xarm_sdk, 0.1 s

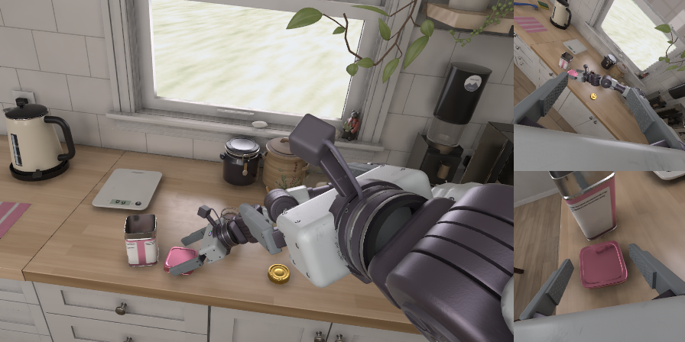R 629 -450 27, 79 0 -61, 0 -100 0, 98. L 400 -110 497, 34 -85 -41, -83 -48 30, 104. Camera 435 208 712, 3 -85 -52, -99 -9 9
right.set_servo_cartesian([629.2, -449.8, 27.1, -179.6, -52.6, -0.4])
right.set_gripper_position(804)
left.set_servo_cartesian([399.9, -109.5, 497.0, 143.9, -59.5, -27.8])
left.set_gripper_position(850)

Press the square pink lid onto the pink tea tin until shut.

right.set_servo_cartesian([632.6, -450.4, 16.7, -179.7, -52.6, -0.4])
left.set_servo_cartesian([399.4, -109.4, 497.1, 143.9, -59.6, -27.7])
